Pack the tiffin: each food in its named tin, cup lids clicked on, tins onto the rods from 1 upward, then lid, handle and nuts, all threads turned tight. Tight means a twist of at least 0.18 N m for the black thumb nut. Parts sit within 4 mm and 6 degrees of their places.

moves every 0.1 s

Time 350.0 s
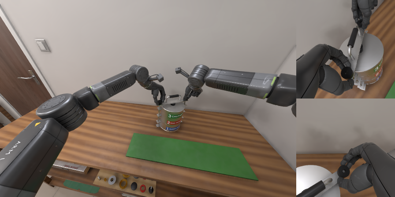C533 R559585380481597514561500580026t514526624i523568625m506567625r490542556l478542551e601532290 L516585370519597486443499418027t514475624i524433625m506432625r490457556l478458551e432552308 E499529

R501498500500459500500t500498500i500501500m500502500e516497485 L499498497500460500500i500498500e498491498
R500499501500461500500e512503491 L499499497500461499500e508501502
R499498502501462501500t500499500m500502500r500500503l501498502 L499499498500461499500m500500499
R499499501501462501500m500501500l501498503 L499499498500462500500
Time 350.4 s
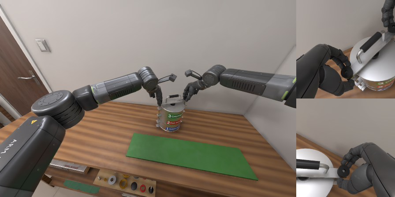C533 R559585380476597501506500600029t514525624i523569625m506569625r490542557l478541551e607533286 L516585369524597499497499400030t515476624i524431625m506430625r490457556l478458551e434549308 E499529

R500499500500463500500t501499500i500501500r500499503l501497504 L500498498500462500500
R500500500500463499500r500498506l500499505e489512514 L500498497500462500500r500501502l501502502
R498500500500462500500e478500517 L499499497500463500500i500499501m500500501r500500504l501502505
R497498500500462500500r500499505l500500503e467496523 L499499497500463500500r500501504l501501504
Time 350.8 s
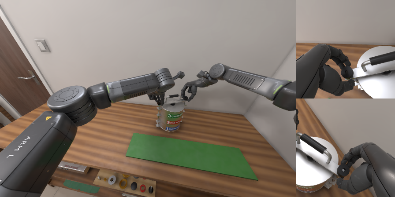C533 R559586380479597488454501589031t515524624i523570625m506570625r490540563l478539557e603538291 L516585369521597512551500414030t515476624i524431625m506430625r490458559l478460553e446546308 E499529

R496497498502469500500e470495519 L500499497500469500500l500500502
R497497497502484501500l501500502 L500499498500484500500i499500500r500500502l500500502
Lr500500502
R499497498500499500500l500500501 Lr500500502
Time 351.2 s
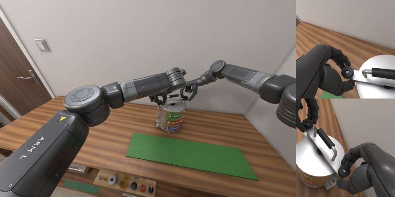C533 R559585380482597484431499572031t515524624i523570625m506570625r490540566l479539559e596537295 L516585369517597517573499431031t515476624i524430626m506430626r490458562l478460556e456545307 E499529

Lr500500502l500500502
L498499499r500500502
R498500500500502500500t500505500i500496500m500495500 L498499500500502500500t500495500i500505500m500505500r500501503l501500503
R498499502500507500500 L497499501500507500500t501490498i500506499m500505498r500501501l501500501
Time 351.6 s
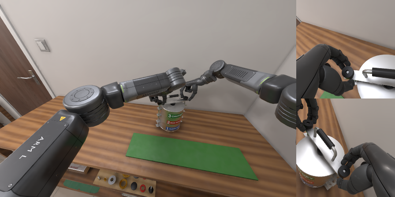C533 R559585380482597484431499572029t515525624i523569625m506569625r490540566l478539560e595537295 L516585369517597517572499430029t515475624i523431626m506431626r490459565l478461559e455545307 E499529

R499499502500517499500i500496500 L497499501500517500500t502474492i499514496m500513495r500501498l501500499
R499498500500531499500t501507498m500498499l500500499 L497499501500531500500t503469488i498515495m499514494r500500497l501500497e467500503
R499498498500540500500t502519494i499494498m500493497r500500498l501500498 L497499501500540499500t502477492i498510497m500509497r500500497
R497498497500537500500t503526491i499490497m500490496r500500497l501500497 L497498501500538499500t502477492i498510497m500510497r500500497l501500498
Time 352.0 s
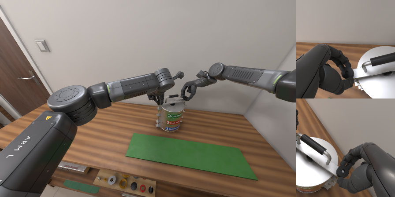C533 R559586381478597491466500594022t514528624i523565625m506564624r490540565l479539559e599528289 L516585370522597509538499408020t515470624i523435625m506435624r490459563l479461557e442546308 E499529

R497498499501531500500t504523493i499491497m500492497 L498498501500531499500t502479493m500509497r500500497l500500498
R498498499501528500500i499490497m500491497r500500497l501500497e490478493 L499499501500528500500t501481494i499509497m500508497r500500497l500500498
R497498498500527500500t506520494i499492497m500493497r500500497e497491496 L499499501500527500500t500485496i499507498m500506498r500500497l500500498
R497498499500529500500t506518495i499493498m499493498l500500498e498498500 L499499501500529499500t500488497i499506499m500505499l500499498e487503499
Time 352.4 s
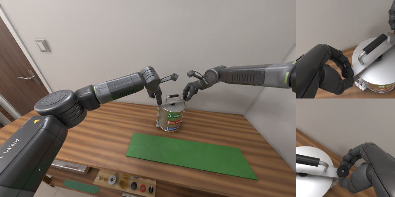C533 R559586381476597502508500600020t512529624i524565625m506564624r491540561l480539555e597518285 L516585370524597498496499400021t516471624i523435625m506435625r490460559l479461554e434550309 E499529

R497498499500530500500t506515496i499494498m499495498r500500497l500500498e497502504 L499499501500530499500t500488497i499505499m500504499r500499498l500499498
R496498499500531499500t506514497l500500498e497508508 L499499501500531499500t500489497i500504499m500503499l500499498e496505500
R496498499500532499500t505513497i499495499r499501497l500501498e497515512 L500499501500531500500t499491498i500504499r499499499
R496498500501532500500m500496499e497521515 L500499501501531500500t499492498i500503499m500502499r499499499l500499499
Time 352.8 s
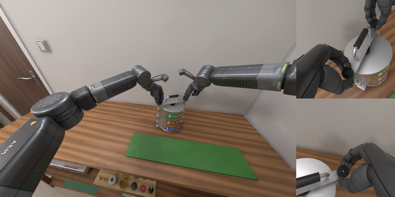C533 R559586381480597512551501586021t513528624i524565625m505564624r490540558l479539553e596520287 L516585371521597487452499412022t515472624i524435625m506435625r490459557l478459552e432552309 E499529

R496498500501531500500t505512497l500501499e496530520 L500499500500531499500
R496498500500530500500r500501499l500501499e495541524 L500499500500531500500r500499499
R498498498500525500500t505510497e496538519 L500499500501525500500t500490497i499504499m500503499r500499499
R499498498500513500500t505509498r500502499l500501499 L499499499501513500500t500488497i499505499m500504499
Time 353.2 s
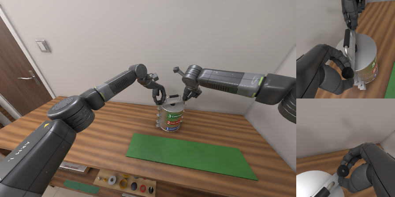C533 R559586381486597520582500557021t514529624i524566625m505564625r490541557l478541551e595535295 L516586371514597480420499440022t515472624i524435625m506435625r490458556l478458551e440555309 E499529

R499498498i499495499m501496499 Lt500486496m500504499
R499498499500501500500t504510498i499494499 Lt500485496i499506499
R499498499i499494498m500496498 Lt500485496i499507498m500506498
Rt503509498i499495498m500497498 Lt500486496
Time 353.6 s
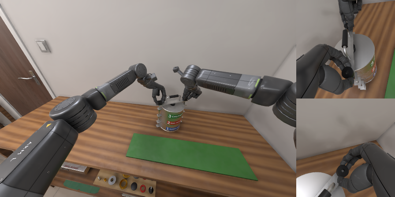C533 R559586381487597521584500554022t515528624i524566625m506564625r490542556l478541551e595536296 L516586370513597480418499442021t516471624i524435625m506435625r490457556l478458551e440555309 E499529

Rt503507499i499497499m500498499 Lt499487497m500505499
Rt503508498i499496499 Lt499488497i499505499
Rt503510498i499494499m500496499 Lt499489497m500504499
Rt503509498i500495499m500497499 Lt499490497i499504499m500503499
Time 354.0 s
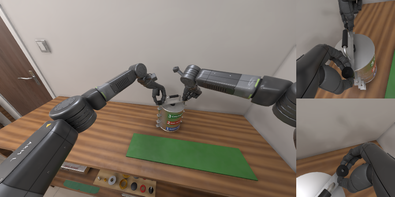C533 R559586381487597520584500554022t515528624i524566625m506564625r490542556l478541551e595536296 L516586370513597480418499442022t515472624i524435625m506435625r490457556l478458551e440555309 E499529

Lt499492498
Rt503508498 Lt499493498i500503499m500502499
Rt502507498i499496499m500498499 Lr500500501
Rt502505499i499497499 L498498498t499494499m500502500
R498498500500496499500t501502500i500499500m500499500 L498498498500496500500t500498500i499501500m500501500r500499500
R498498501500490499500t500500501i500501500m500501500e503495496 L498499498500490500500t500501500i499500500m500501500r500500499
R499498501500477500500t500499500e513491488 L498499498500477500500t500501500i500499500m500499500
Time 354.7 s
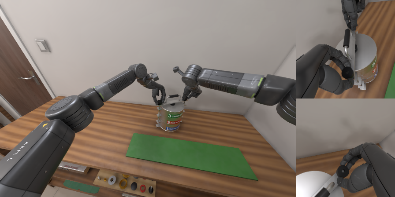C533 R559585381485597519577500564025t515526625i524567625m506565625r490542556l478541551e596534294 L516585370515597481426499433024t515473624i524434626m506434625r490457556l478458551e438555309 E499529

R499498500500465500500t500499500i500502500m500502500e521491482 L497499498500465500500t500502500i500498500m500498500
R500499500500460500500t500498499i500503500m500502500e522495482 L497499497500461500500t501502500i500498500m500497500
R500499500500460500500t500498500m500503500e517497485 L499499496500460499500t501503500i500498500e494487498
R500498501500461501500t500498500i500501500e512501490 L500498497500461499500i500498500
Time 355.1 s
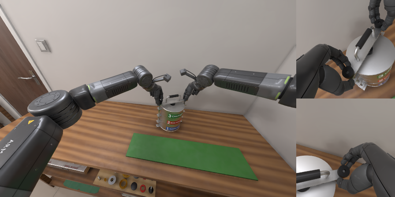C533 R559585381477597507530500595030t515524625i524570625m506568625r490542556l478541551e604531287 L516585370523597493474499403030t515476624i524431626m506431625r490457556l478458551e431549308 E499529

R500499501500462501500 L499499498500461500500r500500501
R500499501501463500500r500499504l500499503 L499498498500462500500r500500503l500500502
R499500500501463500500m500501500 L500499497500463500500r500501503l500501503
R499499500500463500500r500497504l501498504e491512511 L500499497500463500500i500501500r500503504l501502506
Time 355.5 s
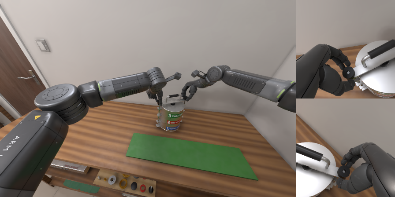C533 R559585381476597493475500597031t515524625i524570625m506569625r490541560l478540554e607538288 L516585370523597506529499404031t515476624i524430626m506431625r490458559l478459553e438544308 E499529

R498499500500462500500r500499505l501499504e479500516 L500498497500463500500r500502506
R497498500500463500500e467494522 L499498497500463500500l500500503
R497498498501471500500r500501503l500500503e471496519 L499499497500467500500r500499503l500500502
R497496498502485500500r500500502 L500499498500481500500r500500502
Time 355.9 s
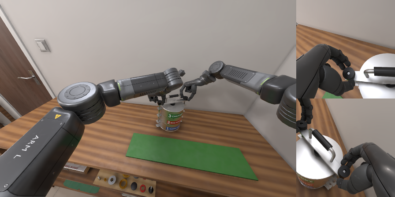C533 R559585381482597484435500576031t515524625i524570625m506570625r490541564l478539558e596537295 L516585369518597517571499430031t515476624i524430626m506431625r490460565l478460558e453543307 E499529

Rr500500502l500500502 L500498498
Lr500500501l500500501
R499499498500500500500
hold
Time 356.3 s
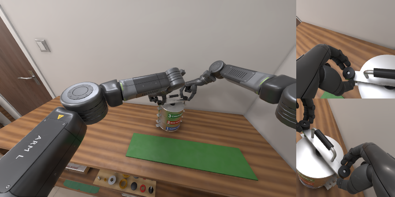C533 R559585381482597484434500575031t515524625i524570625m506570625r490540566l478539559e596537295 L516585369517597517572499431031t515476624i524430626m506431625r490460566l478460559e455543307 E499529

R499499499
hold
hold
R498498498
hold
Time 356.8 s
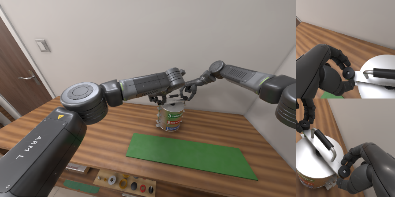C533 R559585381482597484434500575031t515524625i524570625m506570625r490540566l478539559e596537295 L516585369517597517572499431031t515476624i524430626m506431625r490460566l478460559e455543306 E499529

hold
R499498500500505500500t500502500i500499500 L499499500500504500500t500499500i500502500m500501500
R500498501500512500500t500505500i500495500m500496500 L500499500500511500500
R500498499500525500500 L499499500500525499500t501487497i499507498m500506498r500500499l501500499
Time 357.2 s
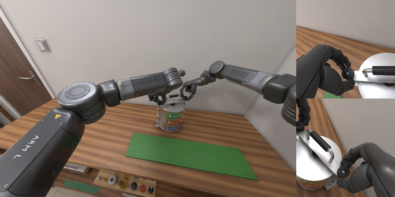C533 R559585382480597486444500583027t515526625i524567625m506568625r490540566l478539559e597536294 L516585370519597515563499423028t516475624i524432626m506432625r490460566l478460559e453543307 E499529

R500498497500536500500t500501500m500496501 L498499500500537499500t500498500i500503500m500502500r500500501l501501500e462503504
R498498496501539500500t501509498i500498499m500499499r500500499l501500499 L497499500500539500500t500494499i500503499m500503499r499500500
R498499497500535499500t502517495i499494498m500496498r500500497l501500497 L497499500500534500500t500480494i499510497m500509497r500500498l500500498
R500499498500531500500t502518495i499493498m500494497e487474493 L498499501500531499500t502467486i498516494m500515493r500500497
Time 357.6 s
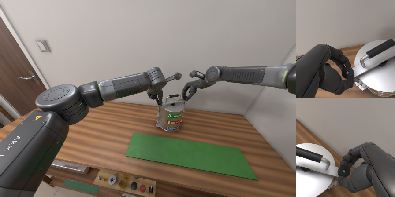C533 R559585381477597498494500600022t514529624i524565625m506567625r490540564l479539557e598520286 L516585370524597503515499401021t517471624i524435625m506434625r490460565l479461558e438545308 E499529

R500499499500528500500m500493497r500500497l500500497e495490497 L499499501500529499500t501470488m499514494r500500497l501500497e481506499
R499498498500529500500i499492498r500500497e499499500 L499499501500530499500t501473489i497515495m499513495r500500497l501499498
R499498498500532500500r500500497l501501498e498504504 L499499502500531500500t501475491i497514496m500512496r500500497l501499498e490508499
R499499499500535500500t502514496r500500497l501501498e498510508 L499498502500533500500t501479493i498512497m500510497r500500497l500500498
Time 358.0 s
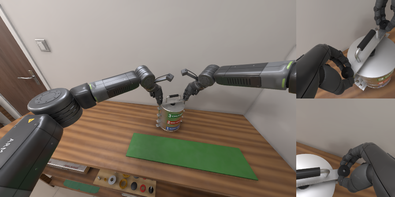C533 R559585381478597509538500593021t514530624i524565625m506567624r490540560l479540555e597518285 L516585370522597492470498405020t516471624i523436625m506435624r490460561l479460555e432548308 E499529

R499498499500534500500t502513496i498493498m500494498l500501498e497517514 L499499501500534499500t500481494i499510498m500508498r500500497l500500498
R499498499501532499500t502512496r500501497l500500498e497523516 L500499501500532499500t499485495i499508498m500506498l500500498
R499498499501530499500i499494498m500495498l500500498e497532519 L500499501500529499500t499489497i499506498m501504499r500499498l500499498
R499498498500528500500l500501498e496542522 L500499500500528499500t499492498i499504499m501502499r500499498l500499498
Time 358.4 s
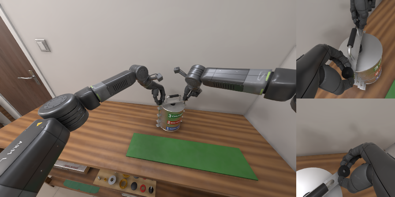C533 R559585381485597518575499566022t514529624i524565625m507566624r490541557l479540552e596528292 L516585370517597482431499428022t516472624i524436625m506435625r490460558l479459552e435553309 E499529

R501498498500520501500t503514496r499501499e497534516 L500499500500526500500t499494498i499503499m500501499
R501498498500509500500t503516495i498492498m499493498 L500499500500516500500r500499499l500499499
Rt503519494r500501499 Lt498490498i499505499m500503500
Ri498492498r500501499 Lt499484496i499507498m500505499r499498500
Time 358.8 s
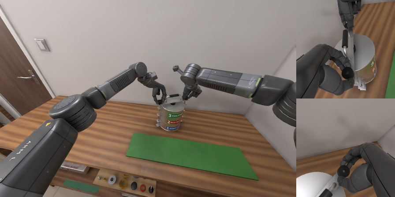C533 R559585381487597520583500556021t515529624i523565625m506565624r490542556l478541551e595536295 L517585370514597479418499442022t516472624i523435625m506435625r490459557l478458551e441554309 E499529

R500498498500500500500 L499499498500500500500t500477493i499511497m500509497
Rt502517495 Lt500479494i499510497m500508497r500499499
Lt500482494r500499499
R501498498500499500500t501511497i499494499m500496499 L499499499500499500500t500488497i499506499m500505499
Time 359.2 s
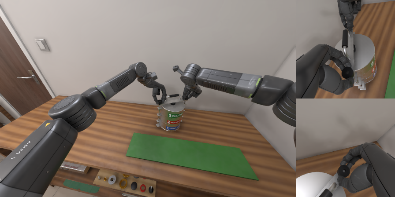C533 R559585380487597520583500556021t515529624i523565625m506566625r490543556l478542551e595536295 L517585370514597480418499442021t516471624i524436625m506435625r490457556l478458551e441554309 E499529

R501498499500494500500t500503499i500498499m500499499 L499499499500495500500t500497499i500502499m500501499r500500501
R501498499500487500500t500499500i500501500m500501500e507491493 L499499498500488500500t500501500i500499500m500499500
R501498499500475500500i500502500m500502500e515486485 L499499498500475500500t500501500i500499500m500499500
R501498499500463500500t499499499i500503500m500503500e520487481 L498499497500464500500t500501500i499498500m500498500
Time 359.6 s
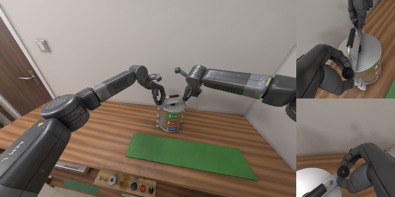C533 R559585381482597516566500575025t516527624i523567625m506567625r490543556l478542551e599533292 L516586370518597484437499422025t515474624i525434626m506434625r490457557l478458551e435554309 E499529

R501499499500458500500t499499500m500503500e519491482 L498500496500460500500t501502500i500497500m500497500
R501498500500459500500t499499500m500501500e515494485 L499499497500459500500i500497500e497486498
R500498501500460500500 L499498497500460500500i500498500e508497501
R499498501501460500500t500499500i500501500r500500503l500500503 L499499498500461500500t500501500r500501502l500502504
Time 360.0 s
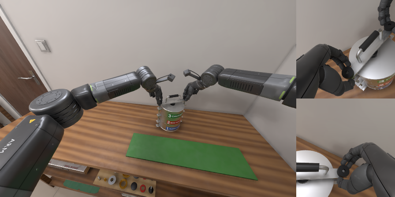C533 R559585381477597502511500599028t515526624i524569625m506569624r490543556l478542551e606532286 L516585370524597497491499400030t516475624i524431626m506431625r490457557l478458551e432548308 E499529

R500499501501462501500m500501500r500499504l500499503 L500500498500462500500r500502506l500501503
R499498501500464501500t500498500r500497505l501498506e497517509 L500497498500463500500m500499500r500501504l501502505
R499499500500463500500m501501501r500498505l500499503e486506514 L499498497500463500500r500500504l500500503
R497498500501462500500r500499505l500500503e476498518 L499498497500463500500r500500502l500500503
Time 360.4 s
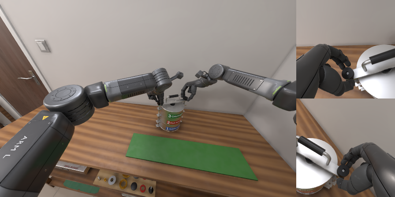C533 R559586381478597489458501591031t515524624i524570625m506570625r490540563l478540556e604539290 L516585370522597510545499411031t516476624i524431626m506430625r490459563l478460557e443545308 E499529

R497499499501464500500r500501503l500500502e468496522 L499500497500463500500t499500500r500500502l500500502
R497497499501475500500r500500502 L500499497500470500500r500500502
Rl500500501e488499507 L500499498500484500500l501500501
R499498498501498500500r500500501l500500501 Lr500501501l501500501
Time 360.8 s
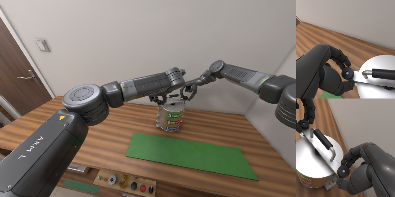C533 R559585381482597484434500575031t515524624i524570625m507570625r490540565l478540558e595537295 L516585370517597517573499432031t515476624i524431626m506430625r490459565l479460558e456544306 E499529

Lr500501501
R499499498500500500500 Ll500501501
Rl501499501
L499499499
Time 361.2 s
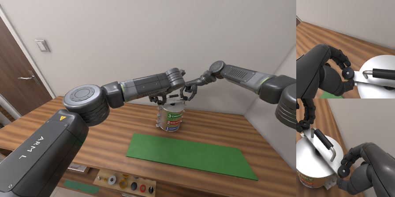C533 R559585381482597484434500575031t515524624i524570625m507570625r490540566l479539560e596537295 L516585370517597517573499431031t515476624i524431626m506430625r490460566l479461560e456544307 E499529

hold
Rt500501500i500499500m500497500 L499498498500501500500t500498500i499503500m500502500
R498498499500504500500t500504500i500496500m500495500 L499498499500505500500t500495500i499505500m500504500
R498498500500511500500 L499498500500510500500i500504500m500504500
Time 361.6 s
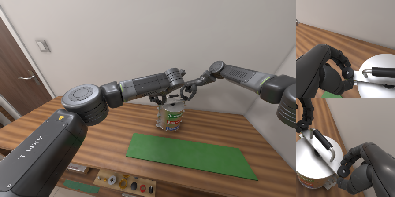C533 R559585381481597485437500578026t515526624i524567625m507567626r490540566l479539560e596537295 L516585370518597516569499428025t515473624i523434626m506433625r490460566l479461560e455544307 E499529

R499498499500523500500t500504500i500496500m500500499 L498498500500523500500m500501500
R499498498500536500500t500504499i500499500m500497499 L498499500500536499500t501488497i499506498m500504498r500500498l500499498
R498498497500540500500t502517495i499493498m499491497r500500498l500500498 L498499500500540499500t502480494i498510497m500508497r500500497l501500497
R498499497500535500500t504529489i498487495m499485494r500500497 L498499500500535499500t501479493i498510497m499509497r500500497l501499497e469505500
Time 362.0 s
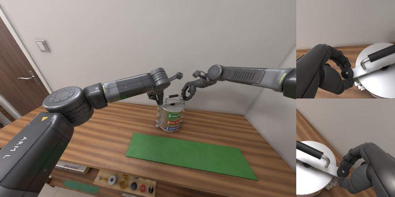C533 R559585381476597495482500598022t513528624i524565625m506565625r490540565l479539559e600525287 L516585370523597505527499404021t516471624i523435625m506434624r490460564l479461557e441547308 E499529

R498499497500530499500i498486495r500500497l501500497e487473492 L498498500500530500500i499511497m499510497r500500497l501499497
R498498497500529499500t505527490m499486494r500500497e493487496 L498498500500529500500t500481494r500500497
R498498497500529500500t506525491i498487496m499487495r500500497l501501497e498497499 L499498501500529499500t500483494i499510497m500508497r500500497l500500498
R498498498500531500500t505522493i498488497m500488496r500500497e498503504 L499498501500531499500t500485496i499509498m500507498r500500497l500500498e489508500
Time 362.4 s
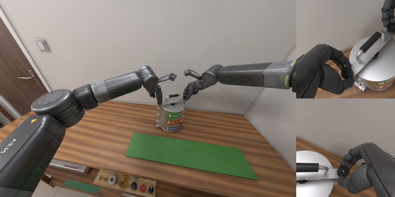C533 R559585381476597506525500597020t514529623i524565625m505564625r490540561l479540555e597517284 L516585370523597495483499401021t516471624i524436625m506434625r490460560l479460554e433549308 E499529

R497498498500533499500t505519494i499490497m500490496r500500497l500500498e497509509 L499498500500532499500t499486496i499507498m501506498l500500498
R497498498500533499500t504515496i499492498m500492497r500500497l500500498e496515513 L499498500500532499500t499489497i499505499m501504499r500499497l500499498e501507501
R497498499500532500500t504512497i499494498m500493497l500500498e495521517 L500498500500532499500t499490497l500499498
R497498499500530500500t504509498i499495499m501495498r500501498l500501498e495529520 L500498500501530500500t499492498i499504499m500503499
